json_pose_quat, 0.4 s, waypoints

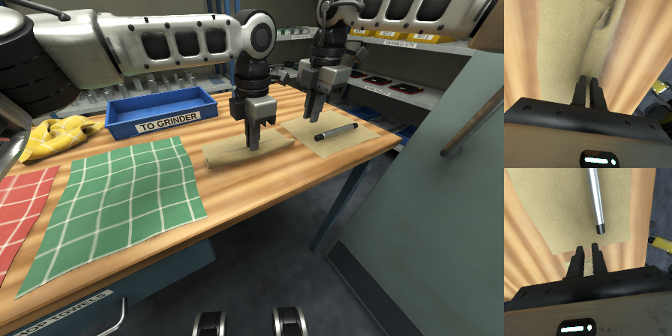R 536 -182 917, 0 0 -100, -91 -41 0, 15. L 463 -22 883, 1 0 -100, -91 -41 0, 9. Base. Head -3 43. Camera 122 -4 1120, 73 -4 -68, -5 -100 0
{"right": {"position": [0.536, -0.182, 0.917], "rotation": [0.000, -0.840, 0.543, -0.002], "gripper": 0.015}, "left": {"position": [0.463, -0.022, 0.883], "rotation": [0.001, -0.840, 0.543, -0.003], "gripper": 0.009}, "base": [0.000, 0.000, 0.000], "head": [-0.050, 0.751]}

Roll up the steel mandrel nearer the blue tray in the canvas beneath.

{"left": {"position": [0.471, -0.018, 0.878], "rotation": [0.004, -0.839, 0.544, -0.002]}, "head": [-0.047, 0.751]}
